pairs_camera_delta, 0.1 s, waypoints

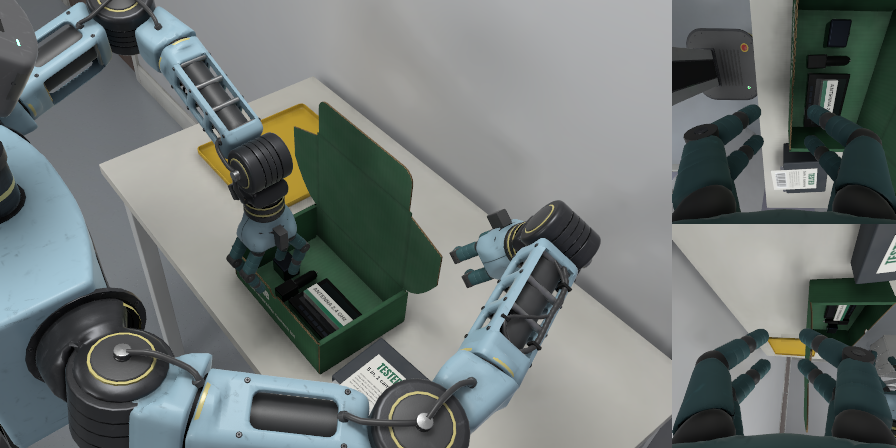R 209 46 1027, -23 13 96, -86 43 -27, 29, tips 19 -23 131, 19 23 131, -19 23 131, -19 -23 131. L -104 72 1108, -1 70 72, 80 -43 43, 45, tips 19 31 131, 19 -31 131, -19 -31 131, -19 31 131. Base. Camera 1020, 1 -70 -72

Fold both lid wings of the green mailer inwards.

R: position x=-28 y=-2 z=-14 rotation rx=+1.5 ry=-11.3 rz=+0.7 grip=-1 thumb thumb_x=+0 thumb_y=+0 thumb_z=+0 index index_x=+0 index_y=+0 index_z=+0 middle middle_x=+0 middle_y=+0 middle_z=+0 ring ring_x=+0 ring_y=+0 ring_z=+0 | L: position x=+0 y=+0 z=+0 grip=-1 thumb thumb_x=+0 thumb_y=+0 thumb_z=+0 index index_x=+0 index_y=+0 index_z=+0 middle middle_x=+0 middle_y=-1 middle_z=+0 ring ring_x=+0 ring_y=+0 ring_z=+0 | base forward=+0 left=+0 turn_left=+0.0
